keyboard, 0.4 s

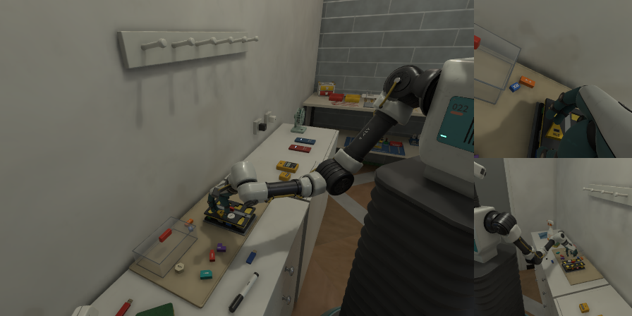R -80 574 709, -2 100 1, -73 -2 69, 40, tips 15 19 124, 24 74 125, 7 74 125, -10 40 67, -21 39 59. Base. Camera 1487, -1 45 89, 100 3 0

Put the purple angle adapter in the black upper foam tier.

> a1 s1 x1 B 77 94 -7.7
